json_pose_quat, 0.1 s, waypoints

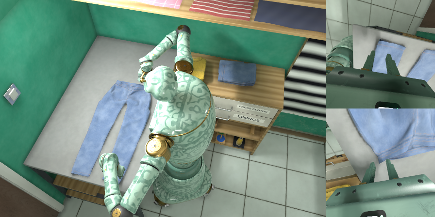R 323 -339 75, 1 0 -100, 100 -1 1, 31. L 302 316 81, 0 0 -100, 100 -1 0, 31. Base. Camera -102 700 1501, 16 -51 -84, -96 -27 -2
{"right": {"position": [0.323, -0.339, 0.075], "rotation": [0.006, 0.710, 0.705, 0.004], "gripper": 0.031}, "left": {"position": [0.302, 0.316, 0.081], "rotation": [0.000, -0.711, -0.703, 0.003], "gripper": 0.031}, "base": [0.000, 0.000, 0.000]}

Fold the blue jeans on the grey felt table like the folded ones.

{"right": {"position": [0.323, -0.342, 0.066], "rotation": [0.001, 0.708, 0.706, 0.002]}, "left": {"position": [0.292, 0.324, 0.063], "rotation": [-0.003, -0.711, -0.703, 0.001]}}
